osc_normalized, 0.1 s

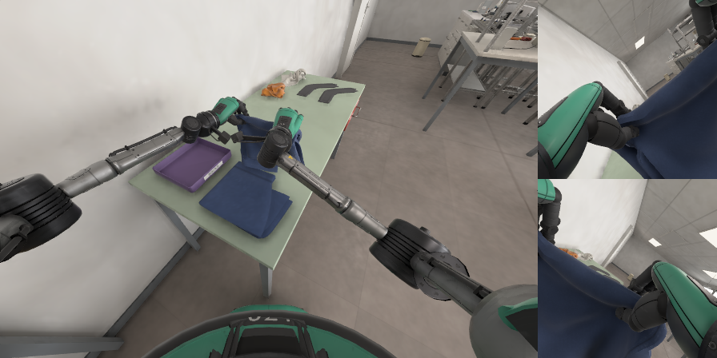R 621 -56 1057, 65 -20 -73, 70 -23 68, 3, tips 15 30 124, 21 49 125, 4 48 125, -13 47 122, -28 87 110. L 701 86 1051, 60 -42 -68, -56 38 -73, 4, tips 16 -33 125, 21 -51 126, 6 -52 126, -13 -49 122, -28 -49 109. Base. Head 0 46. Camera 100 0 1389, 66 0 -75, 0 -100 0

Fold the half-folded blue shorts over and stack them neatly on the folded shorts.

[0.030, -0.015, -0.010, 0.000, 0.000, 0.000, 1.00, 0.000, 0.000, 0.000, 0.000, 0.000, 0.000, 0.000, 0.000, 0.000, 0.000, 0.000, 0.000, 0.000, 0.000, 0.000, 0.029, -0.013, -0.019, 0.000, 0.000, 0.000, 1.00, 0.000, 0.000, 0.000, 0.000, 0.000, 0.000, 0.000, 0.000, 0.000, 0.000, 0.000, 0.000, 0.000, 0.000, 0.000, 0.000, 0.000, 0.000, 0.000, 0.000]
